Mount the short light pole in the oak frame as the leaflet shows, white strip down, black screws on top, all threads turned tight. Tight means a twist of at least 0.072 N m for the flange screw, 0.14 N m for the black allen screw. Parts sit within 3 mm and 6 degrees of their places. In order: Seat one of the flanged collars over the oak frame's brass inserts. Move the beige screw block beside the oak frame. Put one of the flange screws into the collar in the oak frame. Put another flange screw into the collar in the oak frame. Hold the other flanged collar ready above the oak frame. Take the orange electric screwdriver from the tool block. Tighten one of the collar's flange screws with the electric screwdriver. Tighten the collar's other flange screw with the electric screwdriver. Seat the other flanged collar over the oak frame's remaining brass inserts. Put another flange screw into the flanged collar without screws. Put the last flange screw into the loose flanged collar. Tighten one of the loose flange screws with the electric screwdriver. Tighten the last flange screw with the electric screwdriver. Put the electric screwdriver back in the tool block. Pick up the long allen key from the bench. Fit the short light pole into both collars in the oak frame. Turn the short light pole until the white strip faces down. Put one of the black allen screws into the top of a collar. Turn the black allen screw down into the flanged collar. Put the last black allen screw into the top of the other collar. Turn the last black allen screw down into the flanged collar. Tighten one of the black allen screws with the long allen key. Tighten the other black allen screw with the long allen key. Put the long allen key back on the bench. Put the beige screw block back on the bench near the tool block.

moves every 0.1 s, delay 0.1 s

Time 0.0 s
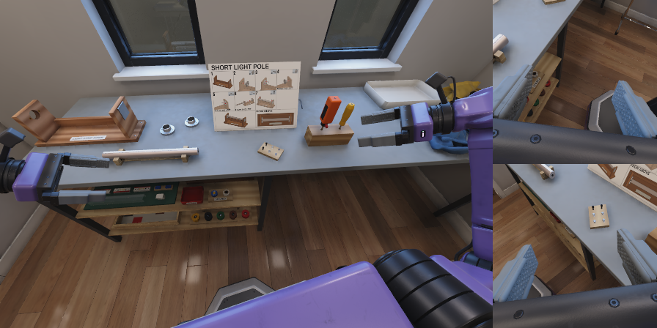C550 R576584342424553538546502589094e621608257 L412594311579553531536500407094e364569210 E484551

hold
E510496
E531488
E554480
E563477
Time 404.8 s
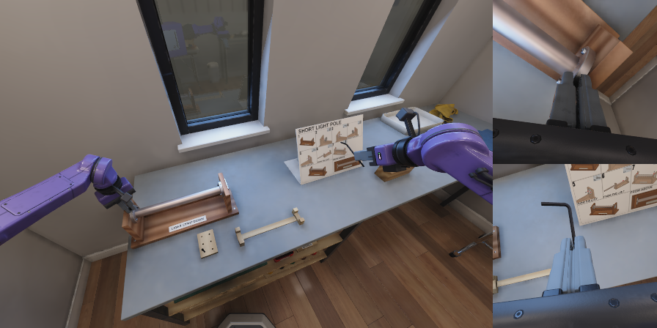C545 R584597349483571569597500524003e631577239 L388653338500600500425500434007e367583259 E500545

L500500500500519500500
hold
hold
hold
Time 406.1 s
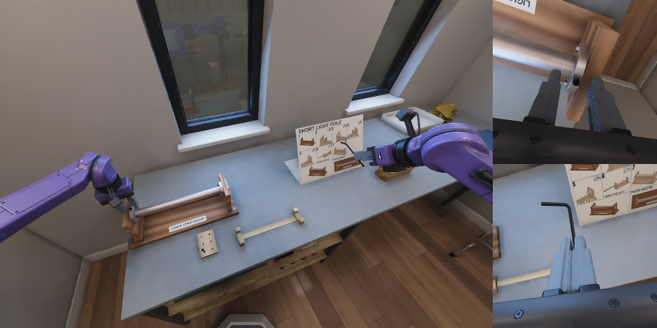C545 R584597349483571569597500524003e631577239 L390651338500600500412500453034e367581258 E500545

L533490497498470497500
L539497496498466496500e503504506
L541502494497464495500e503507506
L541506491496463495500
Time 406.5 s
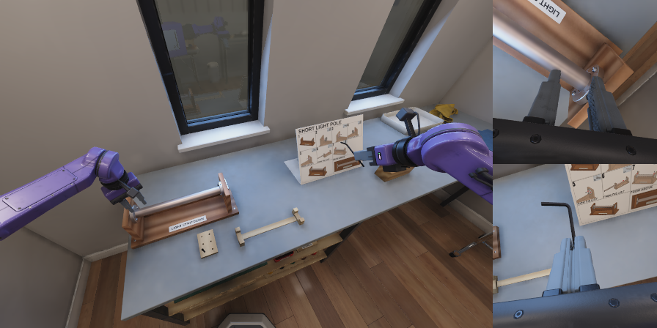C545 R584597349483571569597500524003e631577239 L401646337504600499434502425034e368581260 E500545

L541510489495463495500
L542515487494462494500
L543519486493462494500
L544524484492462494500
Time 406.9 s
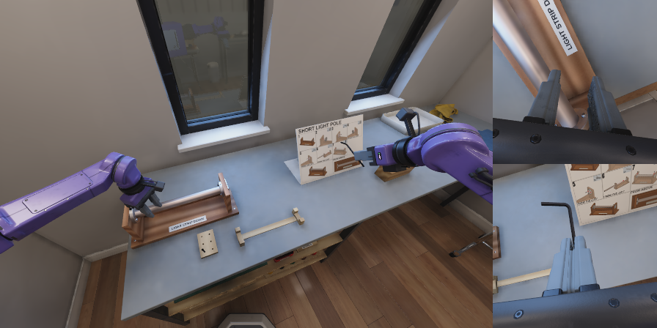C545 R584597349483571569597500524003e631577239 L416650333511599497476499403034e369584263 E500545

L545529481491462494500
L544533479490462494500
L544536477488462494500
L543537477487463494500e507523506
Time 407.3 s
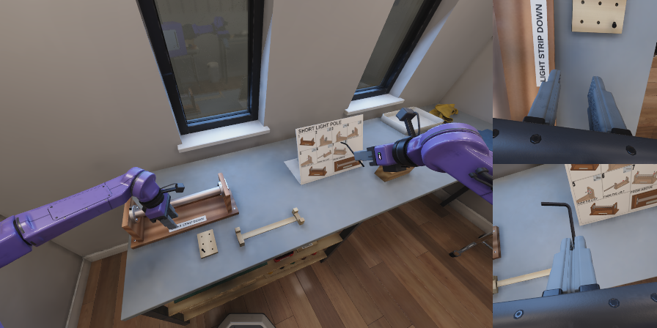C545 R584597349483571569597500524003e631577239 L433660326521598493525488404034e371588266 E500545

L541537476486464495500
L535532479488469496500
L526524484491477497500
L516514490494486497500
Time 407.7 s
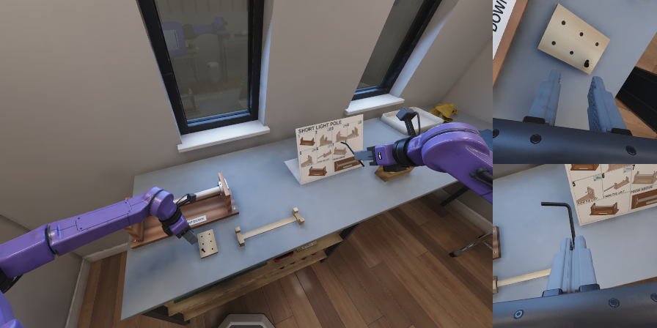C545 R584597349483571569597500524003e631577239 L448674317531594489563471428034e374596268 E500545

hold
L501502499
hold
hold
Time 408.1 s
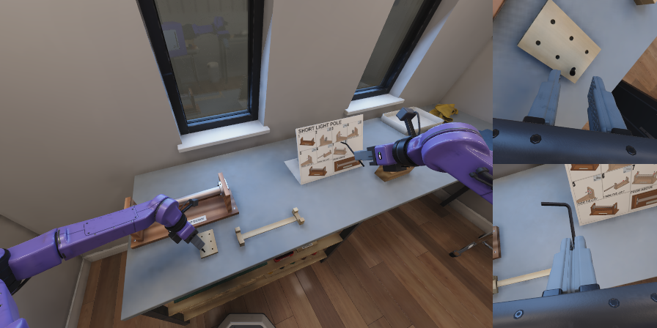C545 R584596349483571569597500524003e631577239 L453677315535593488570465438034e374599269 E500545

L501504499499498501482
L501508498496495501500
L503515496494492501500
L503520496493491501500
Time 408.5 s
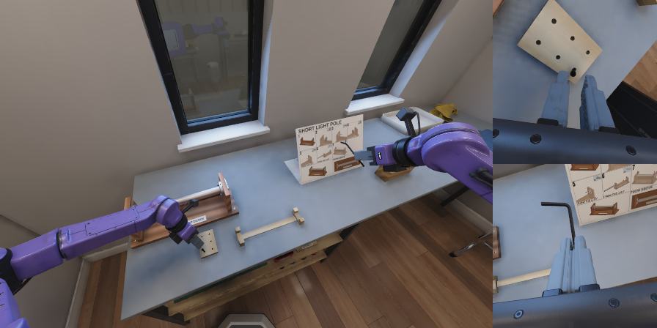C545 R584597349483571569597500524003e631577239 L453679315535593487572465441016e375599269 E500545

L505521495494492501500
L504517497496494501500
L503511497
L502506499
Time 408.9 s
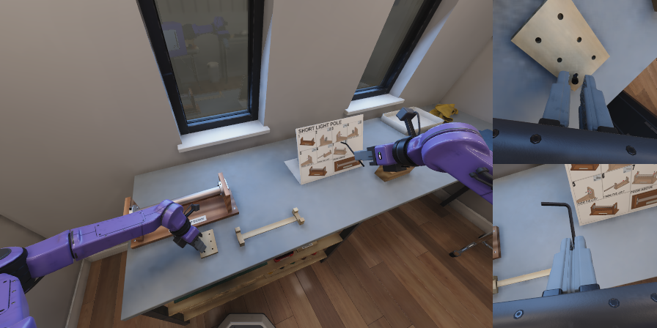C545 R584597349483571569597500524003e631577239 L454686313535592483578461451016e377603271 E500545

L501503499
hold
hold
hold
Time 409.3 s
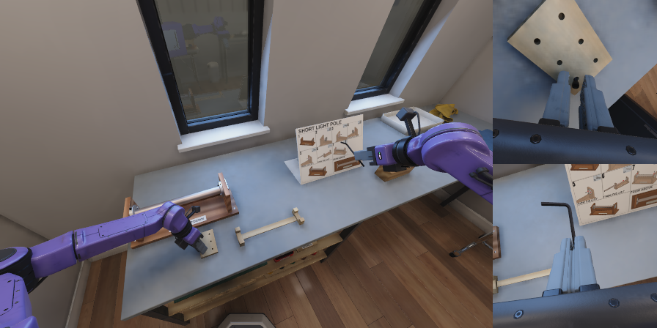C545 R584597349483571569597500524003e631577239 L455688313535592483579461452016e378604271 E500545

L500499500500500500484
hold
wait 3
L500500500
hold
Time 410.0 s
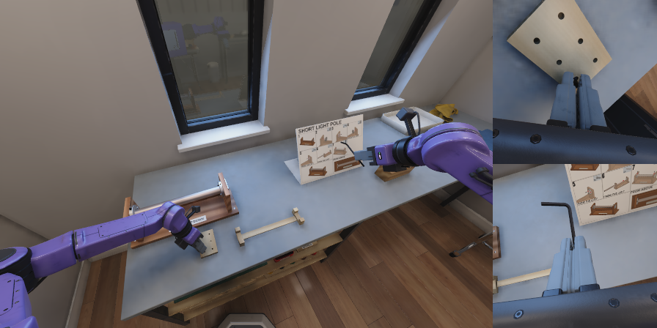C545 R584597349483571569597500524003e631577239 L455688313535592483579461452007e378604271 E500545

hold
L499496500
L498492502500499500500
L498483506499495502500
L498475513497489504500
L499468523494478507500
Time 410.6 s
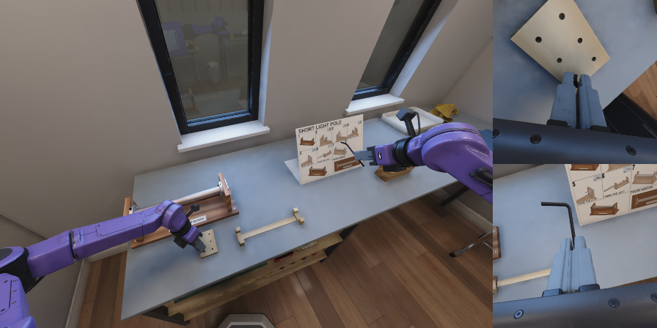C545 R584597349483571569597500524003e631577239 L454685314535592484580462454007e377602271 E500545

L501465533492468510500
L503465539491460512500e512494520
L503465541491455513500e516495523
L504465541491453513500e518495524
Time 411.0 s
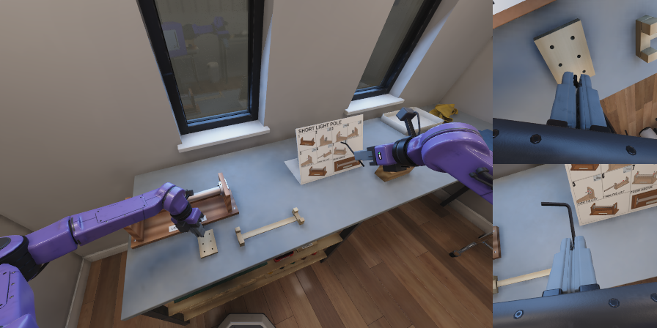C545 R584596349483571569597500524003e631577239 L454672324529595487595470490007e379599276 E500545

L506466540492452512500
L507468538493452511500
L508470536494451510500
L508473534494451509500
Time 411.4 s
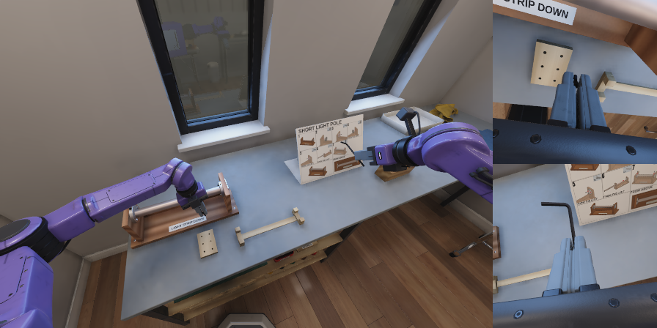C545 R584596349483571569597500524003e631577239 L457659340520598492585487551007e387596285 E500545

L509475533495451509500
L510478531496451508500
L512481528497450508500
L512485526498450507500
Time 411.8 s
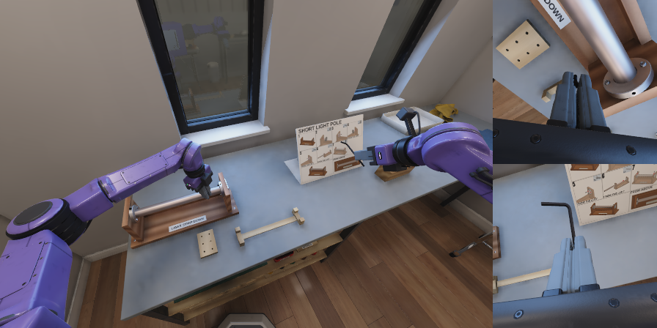C545 R584596349483571569597500524003e631577239 L460650352512599495538500592007e396593293 E500545

L513487524498450506500e528500515
L513490522499450505500
L514491520499450505500
L514494518499451505500
